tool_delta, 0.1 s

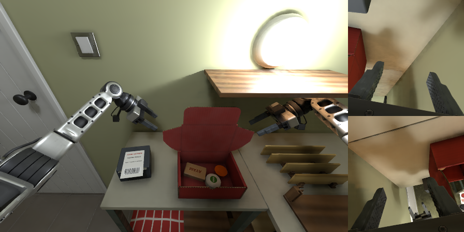R 353 348 425, -75 66 4, -5 0 -100, 64. L -88 340 456, 65 74 16, -9 -13 99, 67. Base. Camera 1296, 0 56 83, 100 0 0

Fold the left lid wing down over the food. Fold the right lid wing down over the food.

R500500500500500500501 L495484490516487497500 B500500500
